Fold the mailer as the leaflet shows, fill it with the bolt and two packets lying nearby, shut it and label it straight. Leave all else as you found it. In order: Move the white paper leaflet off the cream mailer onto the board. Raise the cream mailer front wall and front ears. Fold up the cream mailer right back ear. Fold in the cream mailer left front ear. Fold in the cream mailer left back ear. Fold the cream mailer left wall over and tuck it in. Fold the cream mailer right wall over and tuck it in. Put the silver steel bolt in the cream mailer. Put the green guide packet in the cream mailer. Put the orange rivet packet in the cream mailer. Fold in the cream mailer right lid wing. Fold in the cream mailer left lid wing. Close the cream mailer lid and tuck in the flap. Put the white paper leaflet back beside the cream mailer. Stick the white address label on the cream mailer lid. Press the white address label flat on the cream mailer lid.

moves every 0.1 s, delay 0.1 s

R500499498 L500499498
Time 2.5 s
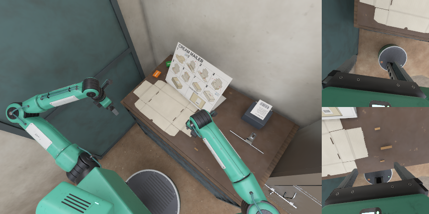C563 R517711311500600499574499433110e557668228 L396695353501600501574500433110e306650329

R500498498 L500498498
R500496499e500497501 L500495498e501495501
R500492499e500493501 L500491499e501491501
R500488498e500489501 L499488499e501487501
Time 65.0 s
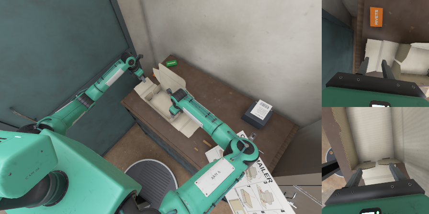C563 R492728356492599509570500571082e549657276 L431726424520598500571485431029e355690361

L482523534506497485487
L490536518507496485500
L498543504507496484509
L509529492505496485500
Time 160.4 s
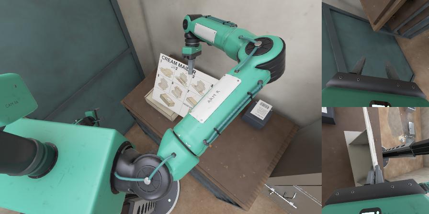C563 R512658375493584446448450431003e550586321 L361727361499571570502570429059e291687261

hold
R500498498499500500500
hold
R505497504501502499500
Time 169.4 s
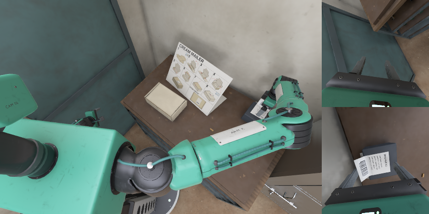C563 R615721352496600496433494426106e573619286 L361727361498571570502570429059e291687262

R497491498503500498483
R499493501
R503495504500500499469
R506497507
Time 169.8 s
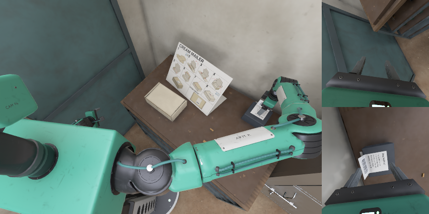C563 R614718351499600500433500426086e575616280 L361727361498571570502570429059e291687262

R507499508500500500460
R507499509500500500466
R505498506
R501498503
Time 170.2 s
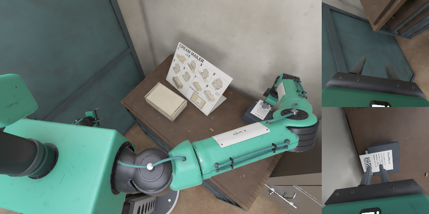C563 R617718354500600500433500426024e573618286 L361727361498571570501570429059e291687262

hold
hold
R499498498501500500486
hold
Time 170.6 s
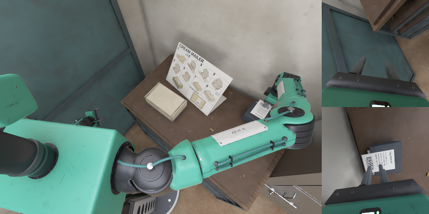C563 R618718356500600500433500426021e573618287 L361727361498571570502570429059e291687262

hold
hold
R499498500500500500495
hold
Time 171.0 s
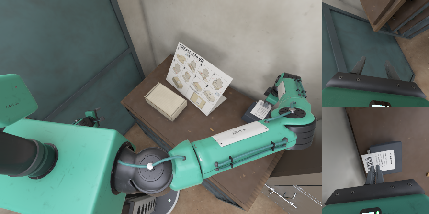C563 R618718356500600500433500426004e573618286 L361727361498571570501570429059e291687262

hold
hold
L499499499
Re501504498 Le500504502
R498498499e502506496 L499499499e499509503
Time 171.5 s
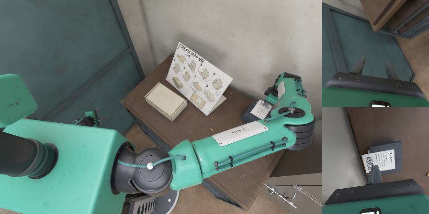C563 R618717356500600500433500426000e573618287 L361727361498571570502570429059e291687262

Re502508495 Le498513504
Re502509495 Le498515505
Re502510495 Le498517506
R499498499e502510495 Le498518506
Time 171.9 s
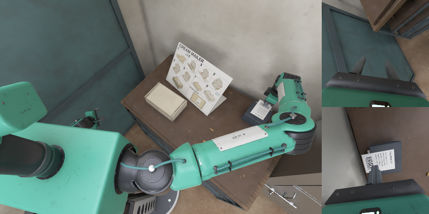C563 R618717356500600500433500426000e574622284 L362727361499571570502570429059e290692263

Re501510496 Le498516506
Re501509497 L498500499e499513505
R499499499e500507499 Le500510504
Re500504501
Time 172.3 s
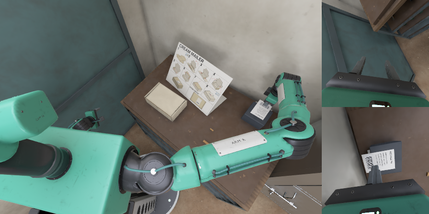C563 R618717356500600500433500426000e575626281 L361727361498571570501570429059e289698265

hold
hold
hold
R498500499498500501527
R498502498497500502540
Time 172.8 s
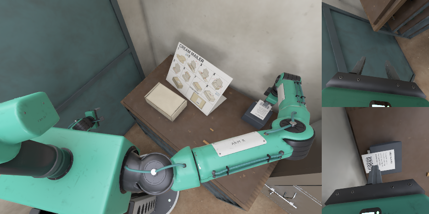C563 R618718356500600500433500426000e575626281 L361727361498571570502570429059e289699265

R498503498497500502540
R498502498497500503540
R498502499496500503540
R499502498496500503540
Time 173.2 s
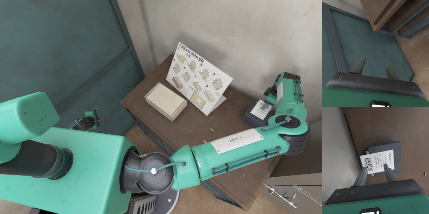C563 R618719355496600496433494426060e574628285 L361727361498571570502570429059e289699265

R498502498497500503528
R499503497497500502500
R499507498497500501500
R499510499
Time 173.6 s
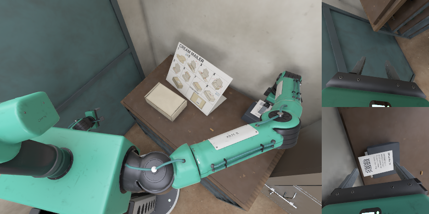C563 R618721355491599491434487426108e572631290 L361727361498571570502570429059e289699265

R498512499499500501500
R498511498
R498508498
R498504498500500500500
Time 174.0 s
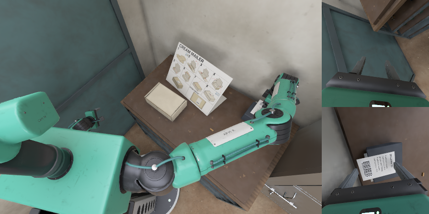C563 R618727354490599488434484427108e570635294 L361727361498571570502570429059e289699265

L499500499
hold
R499498500500500500500
hold
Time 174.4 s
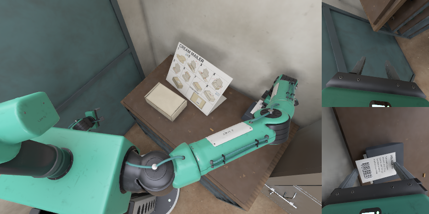C563 R618728354490599488434484427108e570636294 L361727361498571570502570429059e289699265

hold
R497500497499500501500
R496500496498500502500
R496500496498500502500
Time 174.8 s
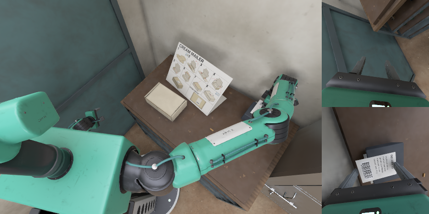C563 R617728354489599487434483427108e570636295 L361727361498571570502570429059e289700265

R496500496498500501500
R497495497
R497489497
R496486496
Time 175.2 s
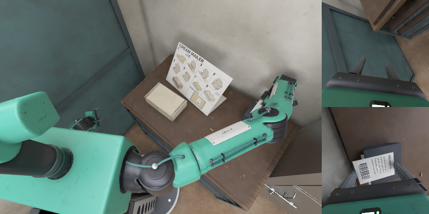C563 R616729353487598485434480427108e569636295 L361727361498571570502570429059e289700265

R495485495
R494486493501500499500
R494488493502500498500
R496492496
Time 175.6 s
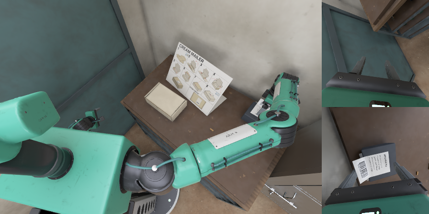C563 R615723352488598485434481427108e572631289 L361727361498571570502570429059e289699265

R498496499501500500500
hold
R499499500
R498498499500500500496
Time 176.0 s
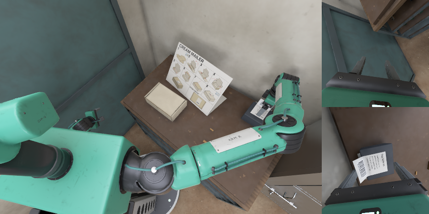C563 R614721351489599487434483427108e573630286 L361727361498571570502570429059e289700265

R498496497501500499500
R497494497503500497486
R498495498505500496500e505492487
R499498499505500496479
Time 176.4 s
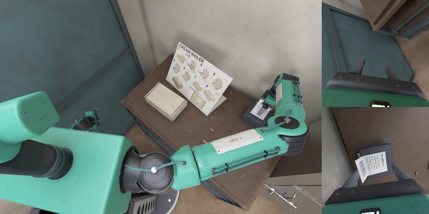C563 R614720351491599489434485427090e574629283 L361727361498571570502570429059e289699265

R500499501505500496500
R502500503505500496475
R504500505505500496500
R505500506504500497472
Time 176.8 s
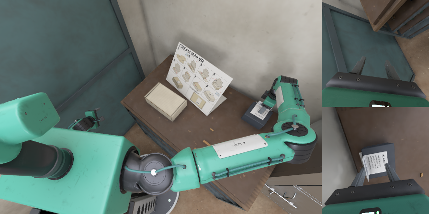C563 R614720351497600496433495426049e575627278 L361727361498571570502570429059e289700265

R506499508502500498500
R507498509500500499482
R504499505500500500500
R500499501
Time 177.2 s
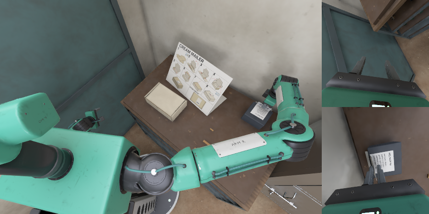C563 R618720355500600500433500426003e575628281 L361727361498571570502570429059e289700265

hold
R499499499500500500495
hold
hold
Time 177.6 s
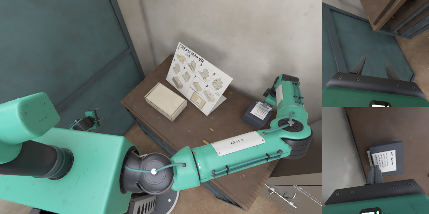C563 R619720356500600500433500426001e574628282 L361727361498571570502570429059e289700265

hold
hold
hold
hold
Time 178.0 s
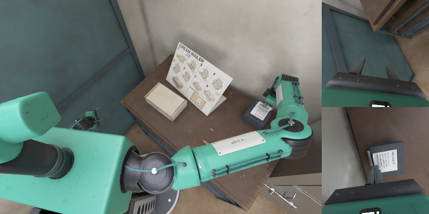C563 R618720356500600500433500426000e575628281 L361727361498571570502570429059e289700265

hold
hold
R499499500
hold
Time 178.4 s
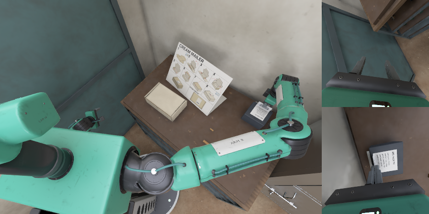C563 R618720355500600500433500426000e574628282 L361727361498571570502570429059e289700265

hold
hold
R498491498
R496483496
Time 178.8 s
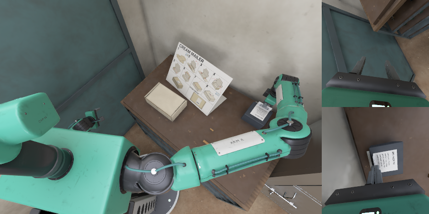C563 R618720355500600499433499426000e574628282 L361727361498571570502570429059e289700265

R494479494
R492477492
R491474490
R491471490e503490482
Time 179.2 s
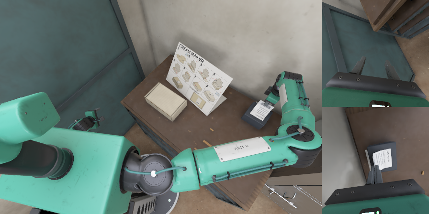C563 R616711353500600500433500426000e576625275 L361727361498571570502570429059e289700265

R492468491
R493467493
R495476495
R497486498
